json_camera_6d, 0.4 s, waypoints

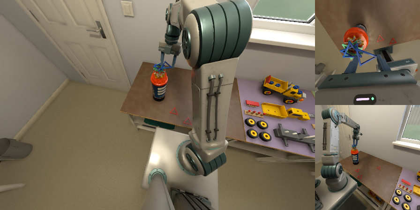R 58 -236 615, -8 65 76, 92 35 -20, 56. Base. Camera 1538, 0 -49 -87
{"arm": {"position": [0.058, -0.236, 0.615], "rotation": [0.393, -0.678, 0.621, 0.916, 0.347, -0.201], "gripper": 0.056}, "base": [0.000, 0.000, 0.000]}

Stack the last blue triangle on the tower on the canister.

{"arm": {"position": [0.021, -0.254, 0.626], "rotation": [0.375, -0.690, 0.620, 0.924, 0.333, -0.188], "gripper": 0.046}, "base": [0.000, 0.000, 0.000]}
